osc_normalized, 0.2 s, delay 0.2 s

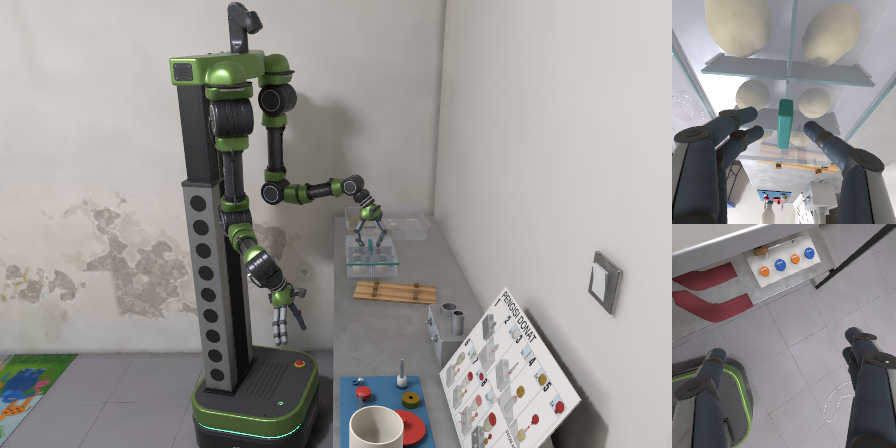R 321 -439 802, 32 -28 -91, -16 -96 24, 126, tips 0 -75 146, 12 74 147, -12 74 147. L 470 110 885, 5 -35 -93, 98 20 -2, 47, tips 0 31 145, 12 -37 146, -12 -30 147. Base. Camera 764 -1733 1672, -21 91 -36, 97 22 -1

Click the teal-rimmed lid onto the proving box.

[0.000, 0.000, 0.000, 0.000, 0.000, 0.000, -1.00, 0.000, 0.000, 0.000, 0.000, 0.000, 0.000, 0.000, 0.000, 0.000, -0.027, 0.004, 0.128, 0.014, -0.015, 0.000, 0.27, 0.000, 0.000, 0.000, 0.000, 0.029, 0.006, 0.000, 0.000, 0.000, 0.000, 0.000, 0.000]
